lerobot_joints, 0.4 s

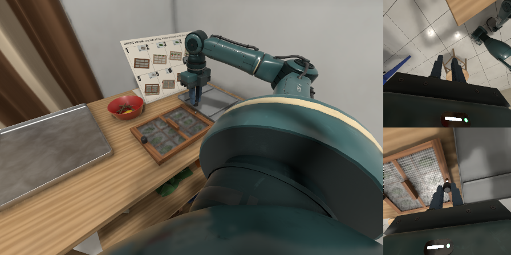R joints -44 88 56 101 91 -101 26, 354 -509 97, 0 0 -100, -28 -96 0, 19. L joints 81 70 -66 116 94 -106 -15, 385 321 112, -1 0 -100, -88 -48 1, 22. Torso joints 276. Base. Head -56 42. Camera 76 -69 411, 42 -62 -67, -83 -56 0
{"right_j1.pos": -44.3, "right_j2.pos": 87.7, "right_j3.pos": 55.7, "right_j4.pos": 101.4, "right_j5.pos": 90.6, "right_j6.pos": -101.5, "right_j7.pos": 26.0, "right_grip.pos": 18, "left_j1.pos": 80.6, "left_j2.pos": 70.1, "left_j3.pos": -65.5, "left_j4.pos": 116.3, "left_j5.pos": 94.4, "left_j6.pos": -105.8, "left_j7.pos": -15.3, "left_grip.pos": 20, "t1.pos": 275.8, "forward.pos": 0.0, "left.pos": 0.0, "turn_left.pos": 0.0, "pan.pos": -56.0, "tilt.pos": 41.9}

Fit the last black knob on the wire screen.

{"right_j1.pos": -45.5, "right_j2.pos": 86.3, "right_j3.pos": 53.3, "right_j4.pos": 102.9, "right_j5.pos": 89.2, "right_j6.pos": -98.2, "right_j7.pos": 26.3, "right_grip.pos": 0, "left_j1.pos": 80.6, "left_j2.pos": 70.1, "left_j3.pos": -65.5, "left_j4.pos": 116.3, "left_j5.pos": 94.4, "left_j6.pos": -105.8, "left_j7.pos": -15.4, "left_grip.pos": 20, "t1.pos": 275.8, "forward.pos": -0.1, "left.pos": 0.0, "turn_left.pos": 0.0, "pan.pos": -56.0, "tilt.pos": 41.9}
